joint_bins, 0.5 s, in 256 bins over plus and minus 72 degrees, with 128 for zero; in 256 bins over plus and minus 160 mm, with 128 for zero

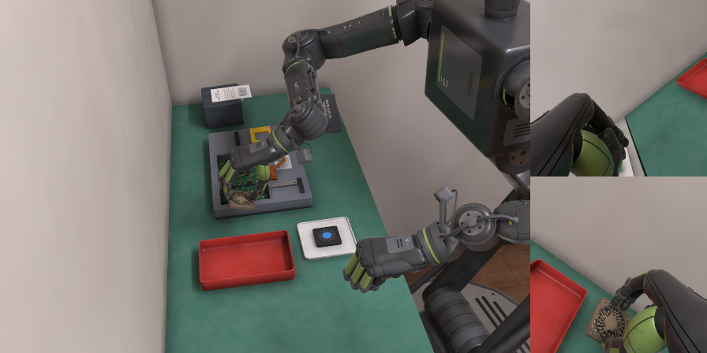R joints 73 23 -88 101 19 -86 90, 567 -47 917, 29 -4 -96, 94 -14 30, 40, tips 15 19 124, 23 73 125, 6 75 125, -11 43 56, -22 42 51. L joints 35 98 -53 127 33 -18 58, 447 341 977, 40 -12 -91, -88 25 -42, 0, tips 22 -44 81, 17 -48 125, 6 -44 74, -10 -40 66, -22 -39 60. Torso joints 417. Base. Camera 727 1036 1769, -16 -79 -60, -96 25 -8

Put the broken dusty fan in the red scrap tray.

130 96 136 82 155 135 111 68 128 128 128 128 128 128 128 128 128 128 128 128 128 128 128 128 128 128 128 127 128 129 0 128 128 128 128 128 128 128 128 128 128 128 128 128 128 128 129 128 128 128
